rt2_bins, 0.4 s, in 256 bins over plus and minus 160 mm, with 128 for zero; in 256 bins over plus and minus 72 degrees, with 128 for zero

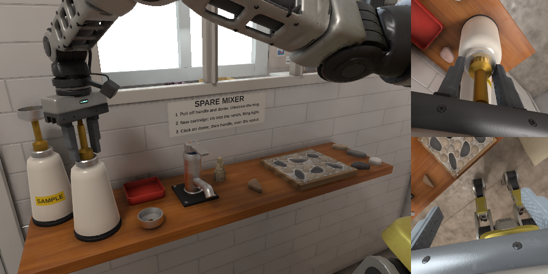R 335 67 377, 0 0 -100, 0 -100 0, 110. L 128 692 190, 0 0 -100, -88 48 0, 40. Base. Camera -394 412 406, 94 5 -34, 5 -100 -2

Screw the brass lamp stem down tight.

0 128 128 128 128 128 128 0 128 128 128 128 128 212 163 128 128 128
